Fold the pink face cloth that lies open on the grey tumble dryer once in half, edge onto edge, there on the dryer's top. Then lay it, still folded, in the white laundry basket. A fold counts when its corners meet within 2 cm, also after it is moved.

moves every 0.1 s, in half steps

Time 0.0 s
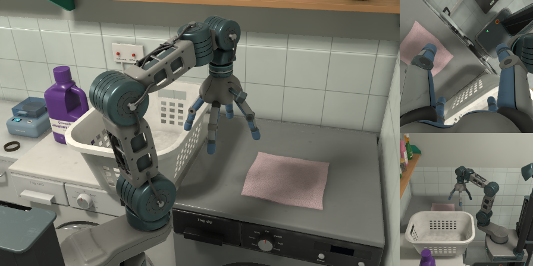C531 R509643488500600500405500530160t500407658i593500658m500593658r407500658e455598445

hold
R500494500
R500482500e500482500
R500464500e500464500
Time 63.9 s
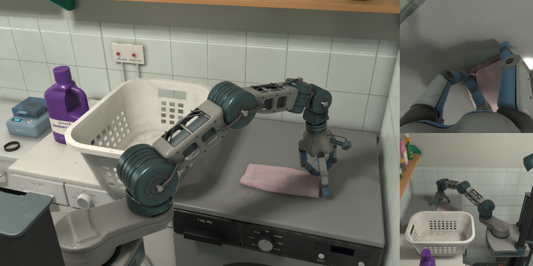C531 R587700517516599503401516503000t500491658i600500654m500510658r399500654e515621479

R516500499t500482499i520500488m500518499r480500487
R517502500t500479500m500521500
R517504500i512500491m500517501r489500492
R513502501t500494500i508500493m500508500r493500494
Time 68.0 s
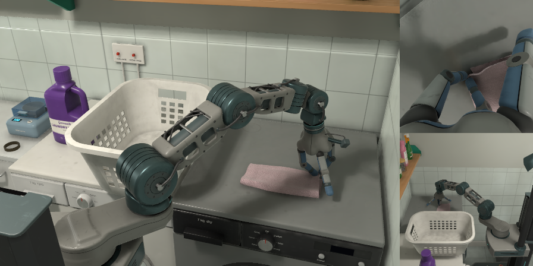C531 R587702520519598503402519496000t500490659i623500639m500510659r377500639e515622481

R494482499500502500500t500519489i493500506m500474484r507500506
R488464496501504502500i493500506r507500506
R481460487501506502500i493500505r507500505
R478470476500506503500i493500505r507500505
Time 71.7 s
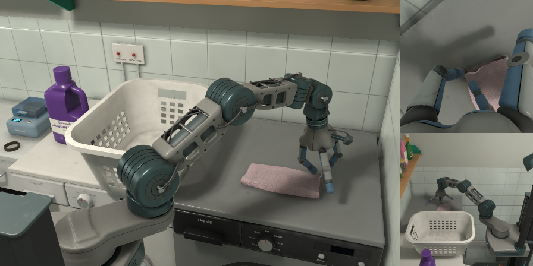C531 R587695515518598503402518501020t500480658i624500638m500520657r376500638e514618478

hold
hold
R500500500
hold
R501500502
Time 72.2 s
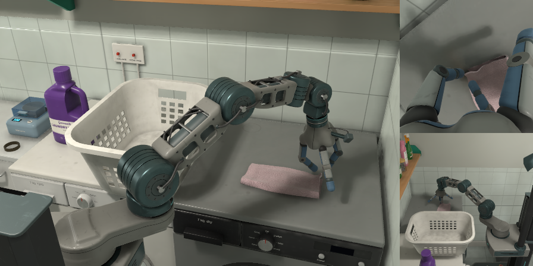C531 R587694516519598503402519501020t500480658i624500638m500520657r376500638e514617478

R507506510499502496500
R516514516500502493500
R519518516501500492500
R517520507
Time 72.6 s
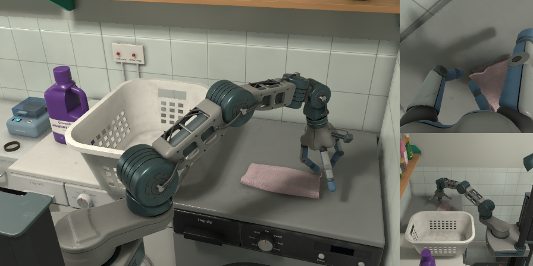C531 R590696518523597503403523502020t500480658i624500638m500520657r376500638e514620480

R516518499500500497500
R513518494
R508516494
R505514494
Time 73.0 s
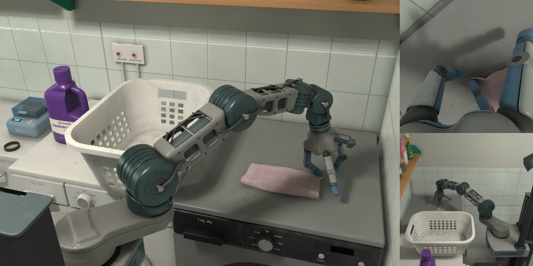C531 R593700518524597503403524502020t500480658i624500638m500520657r376500638e516624480

hold
R502500499
R500486500m500500501
R497476500501502502500
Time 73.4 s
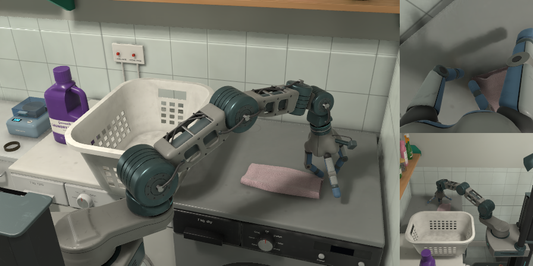C531 R593700517524597503403524502020t500480658i624500638m500520657r376500638e516624480

R490470502500504503500
R482472503500504503500
R477478506501502504500
R476482504501502504500
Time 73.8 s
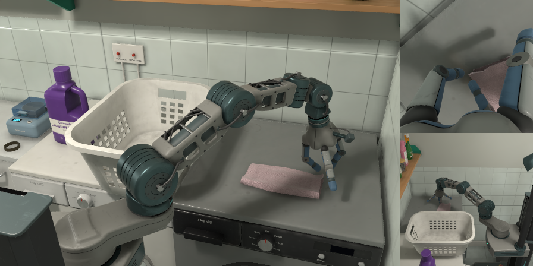C531 R590695518522597503403522504020t500480658i624500638m500520658r376500638e514620480

R485490503
hold
hold
hold
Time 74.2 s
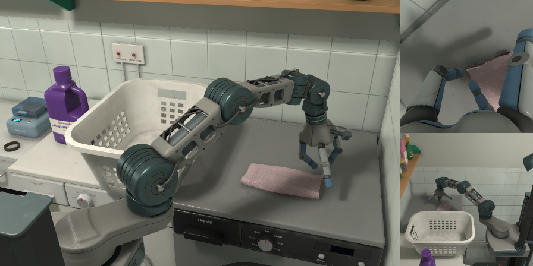C531 R588693518521598503402521505020t500480658i624500638m500520658r376500638e514618480

R486500480500506503500
R472502461500512507500
R464502445500516510500
R459504438499518513500
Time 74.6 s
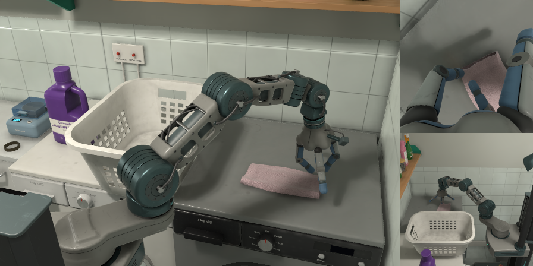C531 R583693511517599501402517512020t500480658i624500638m500520658r376500638e512612475

R459504438498518514500
R462504442496518512500
R471510455498514511500
R482516471500510507500
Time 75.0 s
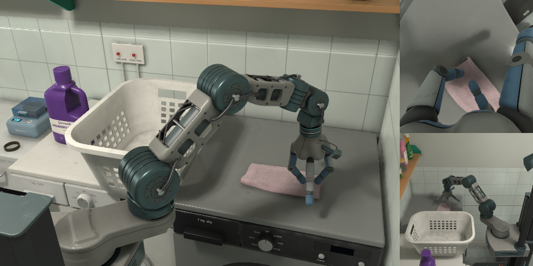C531 R575695499509600498403509524020t500480658i624500638m500520658r376500638e510605468

R491522484501508504500
R495524493500508503500
R497516495500508503500
R497506492501508504500
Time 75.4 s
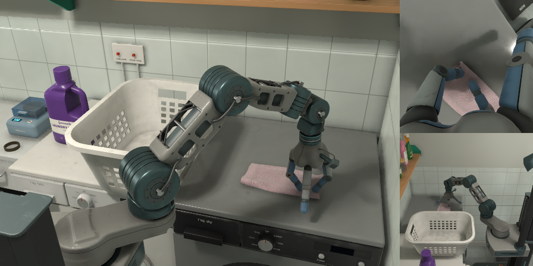C531 R574699497506600498405506530020t500480658i624500638m500520658r376500638e511606468

R498502490501508504500
R498504490502508503500
R499504491502508503500
R499504491501508504500
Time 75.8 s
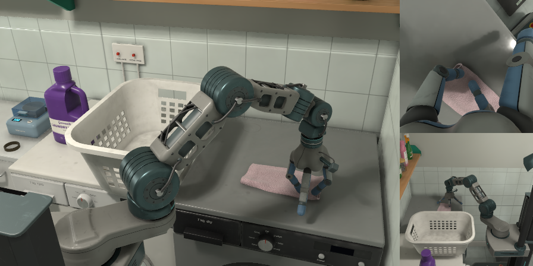C531 R573700495503600499407503536020t500481657i624500638m500520658r376500638e512606466

R498506494502506506500
R499506496
R500502497501502502500
hold
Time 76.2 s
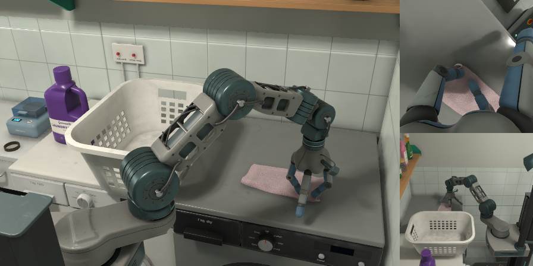C531 R573701494500600500408500539019t500481657i624500638m500520658r376500638e513607465

R500502500
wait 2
Rm500500499
R500490500t500490500m500509499
R501474502t500488500m500511499
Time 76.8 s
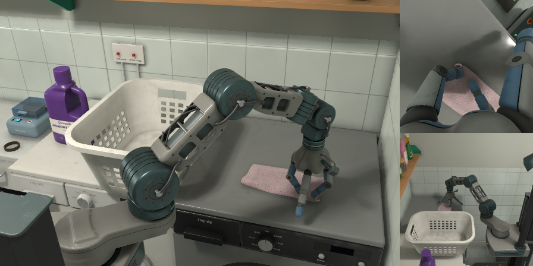C531 R573700494500600500408500539022t500479657i624500638m500521657r376500638e513606465

R504468502500512500500t500488500m500508500
R508476504500534500500t500498500m500503500
R509488506501554502500t500502500m500500501
R509496509501568502500
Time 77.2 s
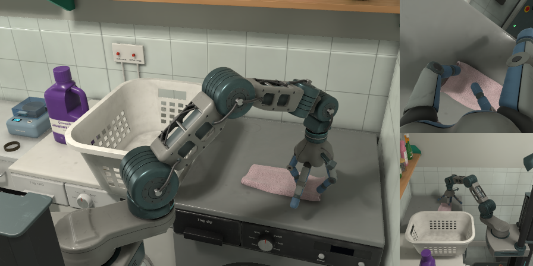C531 R574695494500600500416500554039t500470657i624500638m500528657r376500638e512606466

R511498509500574500500t500502500
R512500511500576500500m500499500
R514500510500576500500
R513502508500574500500
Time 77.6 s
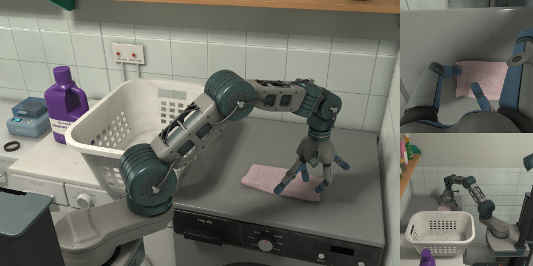C531 R577695497500600500463500593036t500472657i624500638m500528658r376500638e514609468

R513500508500574500500
R512500511500576500500
R514500510500576500500
R511502509500574500500
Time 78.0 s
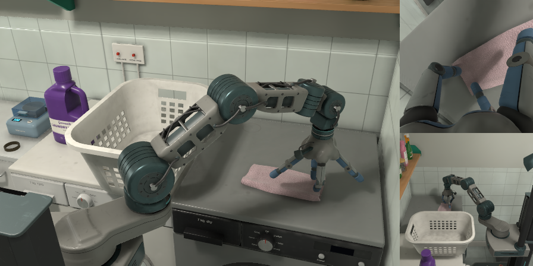C531 R579695499500600500518500598036t500473657i624500638m500528658r376500638e515613471

R509500506502558499500
R505500504502528499500
R503498500500508500500
R500500500
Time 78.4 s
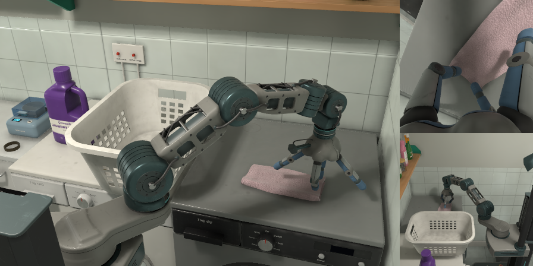C531 R581695500500600501543499590036t500473657i624500638m500528658r376500638e516615472

hold
R500506500502498499500
R500516500
R501524502502498499500
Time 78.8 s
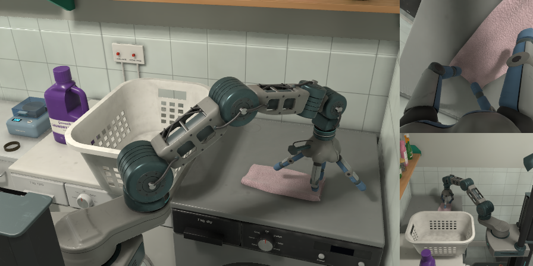C531 R581697500501600501543499590036t500473657i624500638m500528658r376500638e516615472

R501526502502496499500
R502520499
R502510499
hold
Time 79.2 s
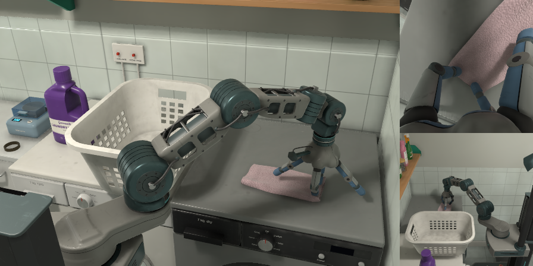C531 R581701500501600502541498591035t500473657i624500638m500528658r376500638e516616472

hold
R499502498t500504500m500495500
R499502496
R498502494t500504501m500495500
R498502494t500504501m500495500
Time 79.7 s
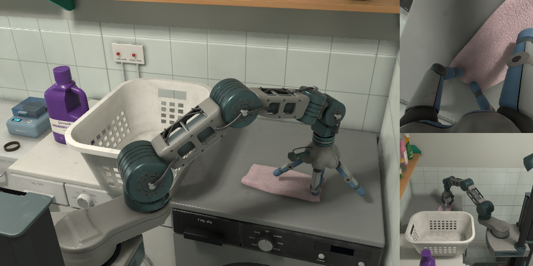C531 R581701499501600502541498591027t500477657i624500638m500524658r376500638e516615471

R498500494t500504501m500494500
R498502494t500505500m500494500
R498502494t500505500m500494500
R497502495t500505500m500494500
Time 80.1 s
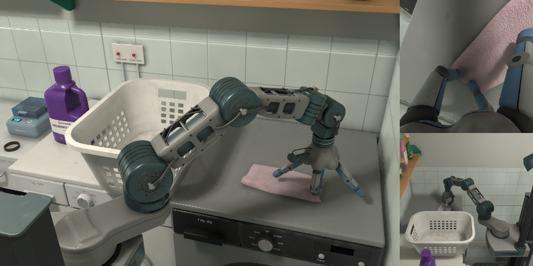C531 R580701498501600502541498591015t500484657i624500638m500518658r376500638e516614471

R497500495t500505500m500494499
R497500495t500505500m500494499
Rt500505500m500494499
Rt500505500m500494500
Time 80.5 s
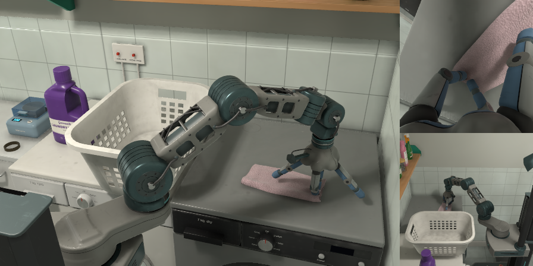C531 R580701497501600502541498591006t500489658i624500638m500514659r376500638e515613470

R500502500t500506500m500493499
Rt500503499m500495498
Rt500505497m500491495
R500504497497500502500t500500498m500496496
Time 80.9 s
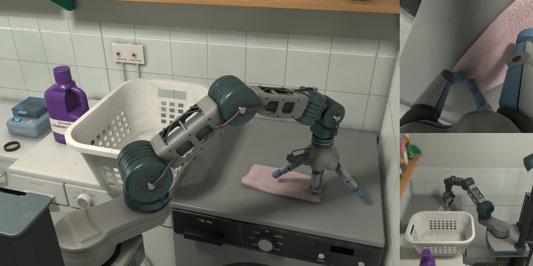C531 R580700497501600502541498591004t500490659i624500638m500514660r376500638e515613470

R499504496495500503500t500491499m500505498
R498504497t500485499m500511498
R498502497497500500500t500485500m500512499
R498500494t500487500m500511500
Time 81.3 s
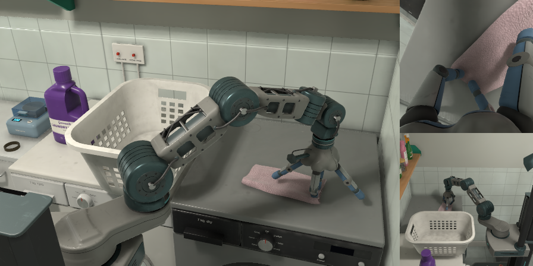C531 R579701496500600500541500591023t500479657i624500638m500521657r376500638e516614471

R497500495t500491500m500509500
R498502494
R498502494m500503500
R497500495t500505499i498500502m500492498r502500501
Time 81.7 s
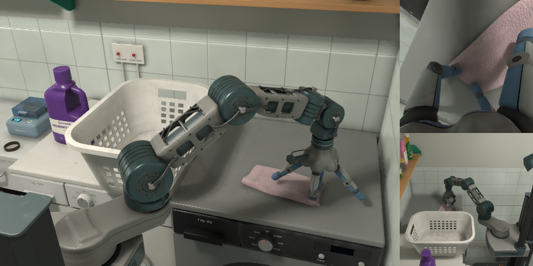C531 R579701495500600499541501591036t500472656i624500638m500527656r376500638e515613470

R497500495t500511497i495500504m500483494r505500504
R498500497t500514495i493500506m500479491r507500506
R499500498i493500506r507500505
Rt500493504i504500496m500512506r496500497
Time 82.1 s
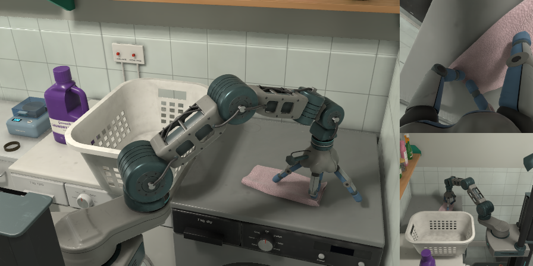C531 R578701494500600499541501591005t500485652i618500643m500509649r382500643e515612470

hold
R500500500
hold
Rt500497501m500505501
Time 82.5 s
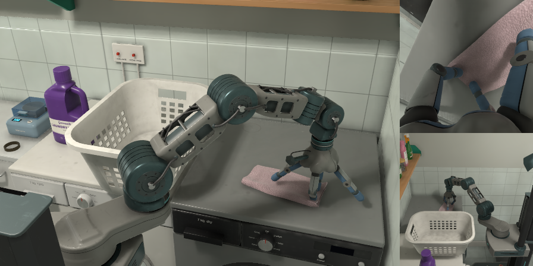C531 R578701494500600499541501591027t500476657i624500638m500523657r376500638e515612470

R500500500t500492501m500510501
R500494500t500490501m500511501
R500490500t500490501m500511501
R503490500501506502500m500508501
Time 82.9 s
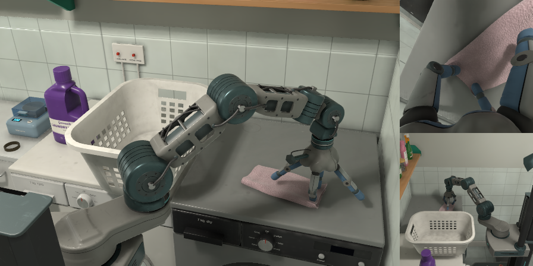C531 R578700494500600499541501591045t500468658i624500638m500532657r376500638e515612470

R504494502503512500500t500499500m500501500
R506500501502512499500t500505498i500500501m500494498
R507504503502510499500t500511496i498500502m500485495r503500503
R504508502t500503499i500500501m500496499r501500500
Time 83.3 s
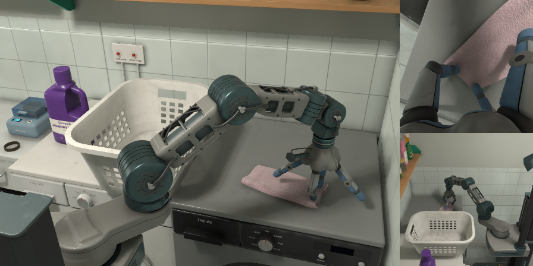C531 R579700494500600501549499587039t500471656i624500638m500529656r376500639e515613470

R503510500t500505498i496500504m500492497r502500502
Rt500498501i501500500m500502501r499500499
Rt500503500i497500502m500495499r501500501
Rt500504499i495500504m500492498r505500505
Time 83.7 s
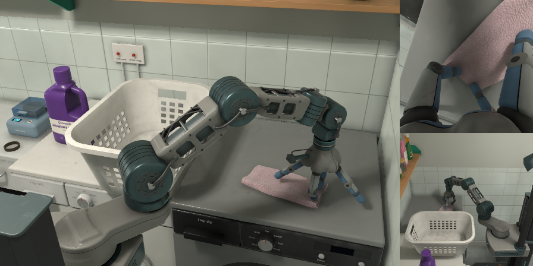C531 R580701495500600501549499587033t500473656i622500640m500525655r377500640e516613470

Ri493500506m500493498r507500506
Rt500502500i493500505m500498500r508500506
Rt500499501i493500505m500502501r506500505
Rt500499501i495500504r503500502
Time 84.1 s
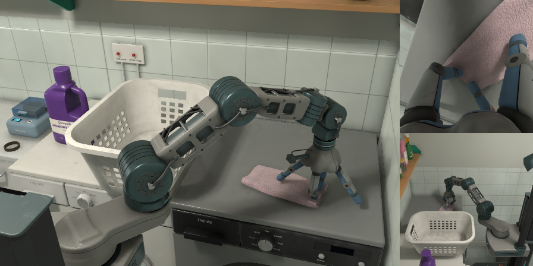C531 R580701495500600501549499587024t500477655i614500646m500520654r386500646e516613470

R499500498t500504499i493500504m500495498r503500502
Rt500509496i494500504m500487494r502500501
R498500497t500509496m500486494r503500502
R498500497t500507497i493500504r506500504
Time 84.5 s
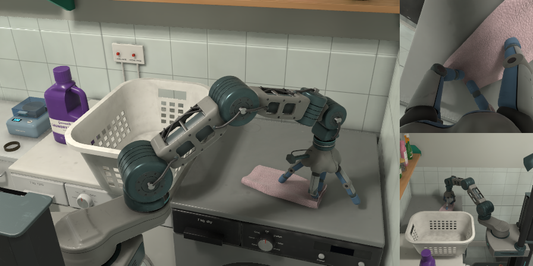C531 R580701494500600501549499587009t500483652i607500651m500512651r389500648e515613469

R497500495r507500505
R495502493t500503500i495500503m500496499
R495502493t500503500i496500502r502500501
R497500495i496500502m500497500r498500498
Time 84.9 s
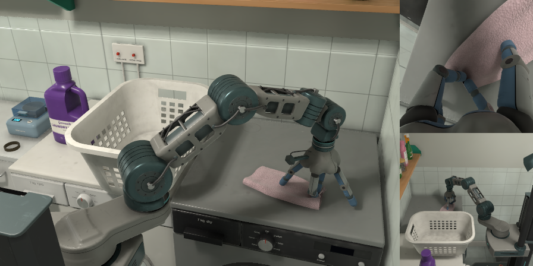C531 R579701493500600501549499587000t500487652i601500654m500506649r395500653e515612469

R497500495t500503499i498500501m500497499
R497500495i498500501m500497499r501500501
R497500495t500503500i498500501m500497499r506500503
R498500497r505500503
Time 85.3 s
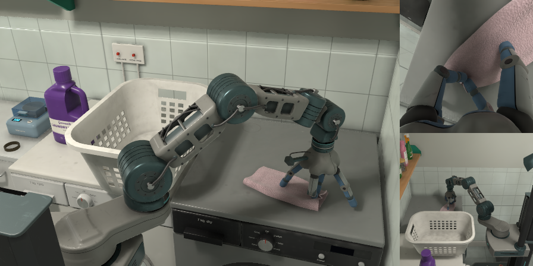C531 R578701492500600501549499587000t500489652i599500656m500505649r395500652e514611468

Rt500503499m500496499r501500500
Rt500504498m500495498r502500501
hold
Rr503500501
R499498498t500504499
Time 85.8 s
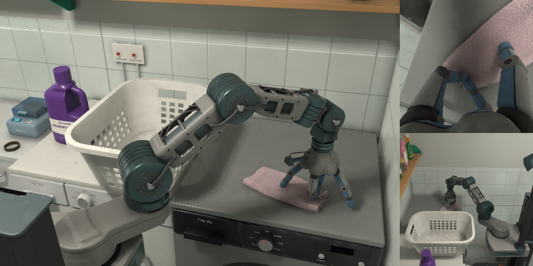C531 R578701492500600501549499587000t500490652i598500656m500505650r399500654e514611468

R499492498t500498501i507500496m500502501r495500497
R500484500t500488503i518500489m500515505r485500491
R501484502t500481504i519500488m500524507r481500488
R500488500t500483504i517500488m500523506r483500488
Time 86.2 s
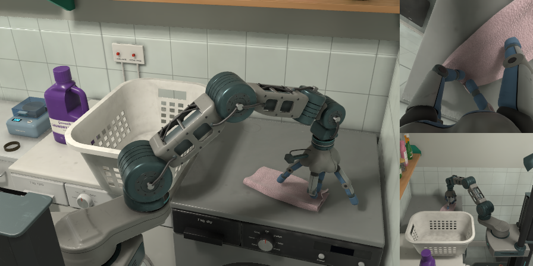C531 R578698492500600501549499587018t500479655i611500648m500516654r388500648e514610468

R500492500i513500490r488500490
R500494500
R500496500
R500494500
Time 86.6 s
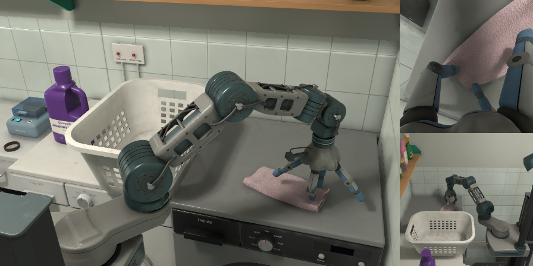C531 R578697492500600501549499587041t500470658i623500639m500530657r377500639e513609468

R499490498
R499486496
R497484492
R497484492
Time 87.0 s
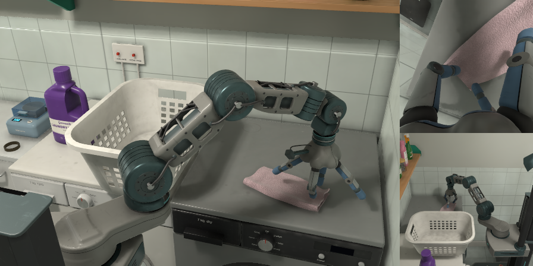C531 R578694491500600501549499587042t500470658i624500638m500531657r376500638e513608467

R498490494
hold
hold
hold
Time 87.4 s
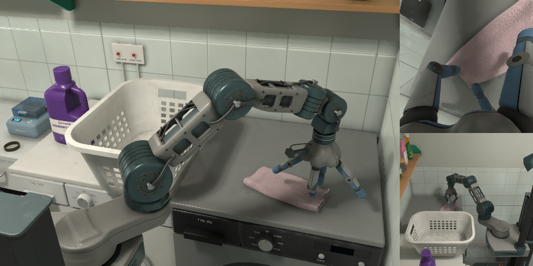C531 R578693490500600501549499587042t500470658i624500638m500531657r376500638e512607467

R519508503500496500500t500501500m500499500
R538516505500490500500t500504498i499500501m500495498r502500502
R539520504498490501500t500501500i499500500m500499500r499500500
R532520504498492501500t500503499i499500501m500496499r501500501
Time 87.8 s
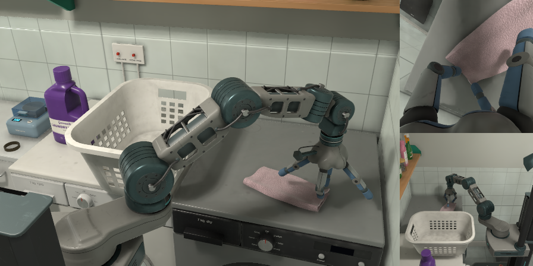C531 R584696491500600500545500589037t500472657i624500639m500528656r377500639e517614467

R522520504t500505499i496500504m500493498r505500505
R518522502t500499501i501500499m500501501r500500499
R513520501
R507516500500500497500
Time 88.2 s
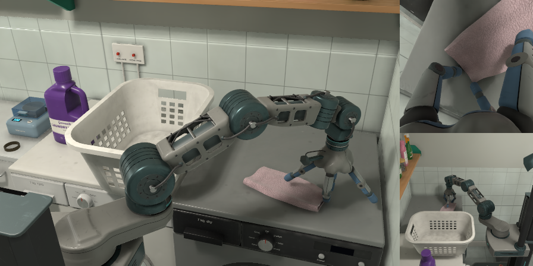C531 R588700491499600500543501590035t500472657i623500639m500527657r377500639e521622467

R503510500t500499500i501500499
R500500500
R500478500
R497458502
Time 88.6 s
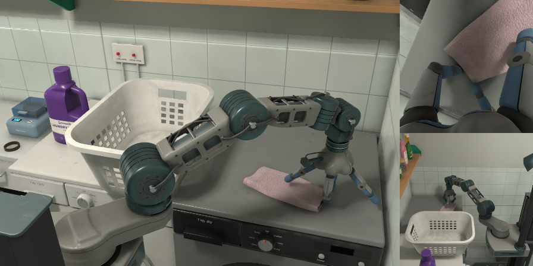C531 R588700491500600500543500590038t500471657i624500638m500529658r376500638e521621467

R481456511500502500500
R460470523500506500500
R436486538500508500500
R417496548498510501500
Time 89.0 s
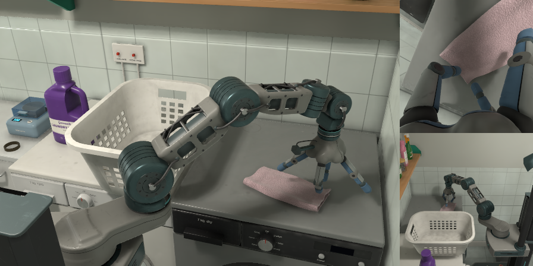C531 R580693496501600500546499589038t500471657i624500638m500529658r376500638e514612470

R407502553498512501500
R406502554500512500500
R407502553501512502500e444458522
R407502553500512503500e447466522
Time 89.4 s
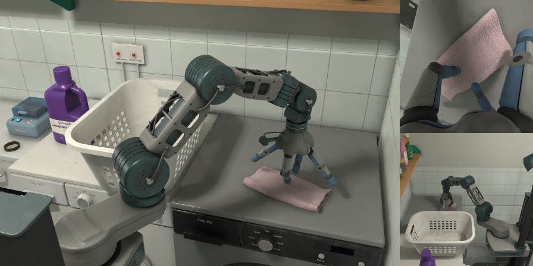C531 R560694507501600500554499584038t500471657i624500638m500529658r376500638e501601476

R410504553498510501500e447472525
R413504551500510500500
R430502539501508502500
R452500526501506502500
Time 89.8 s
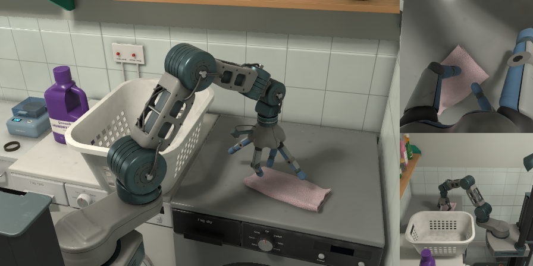C531 R542694518501600500560499580038t500471657i624500638m500529658r376500638e490596480

R478500513
R492500506
hold
hold
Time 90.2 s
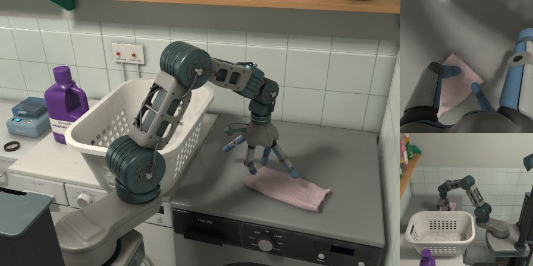C531 R539695519500600500561500579038t500471657i624500638m500529658r376500638e488595481

R502512499
R502526499
R500532500
R500528500
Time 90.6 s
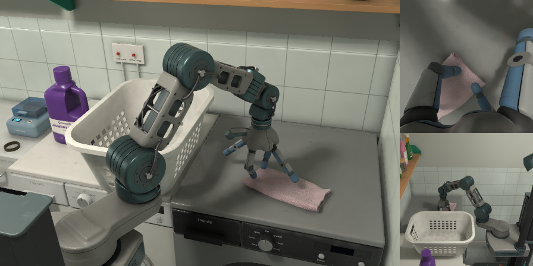C531 R540699519500600500561500579038t500471657i624500638m500529658r376500638e490596482

R499516498
R500504500
hold
hold
R499500498t500505500m500495500
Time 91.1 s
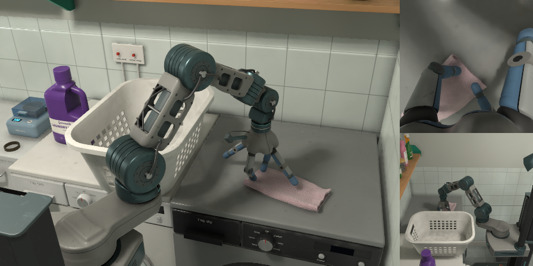C531 R540701519500600500561500579038t500472657i624500638m500529658r376500638e491597483

R498500497
R497500495t500505500m500495500
R497500495t500505500m500495500
R498500497t500505500m500494500
